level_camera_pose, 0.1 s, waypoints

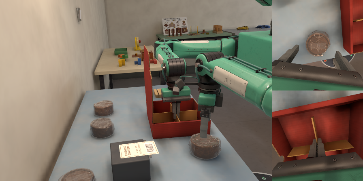R 140 444 942, 1 100 0, -100 1 -6, 2. L 206 387 735, -4 100 2, 35 0 94, 110. Base. Camera 492, -2 32 95, 100 6 0
R535611485501600500400501494002 L551597434496600502535500594110 B500500500

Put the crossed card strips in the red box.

R535612485501600500400501494000 L551597434496600502534500594110
